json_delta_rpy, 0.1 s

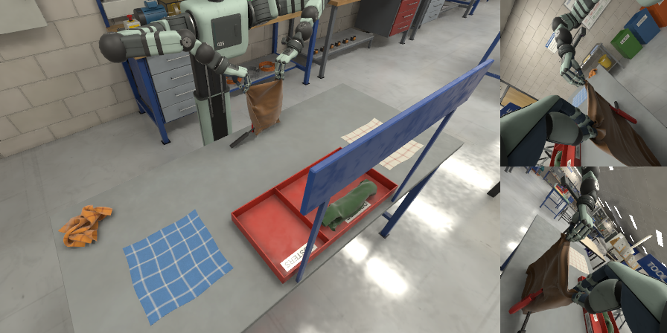R 385 -85 262, 10 22 -97, 53 81 24, 0, tips 12 34 104, 18 43 106, 4 43 106, -11 38 102. L 380 93 257, 6 -24 -97, -24 94 -25, 0, tips 13 -31 105, 18 -42 105, 6 -41 106, -10 -38 102. Base. Camera 1162 -584 770, -58 39 -72, 57 82 -1

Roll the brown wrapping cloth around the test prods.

{"right": {"position": {"x": 0.6, "y": -0.4, "z": -0.7}}, "left": {"position": {"x": 0.5, "y": -0.6, "z": 0.2}}}
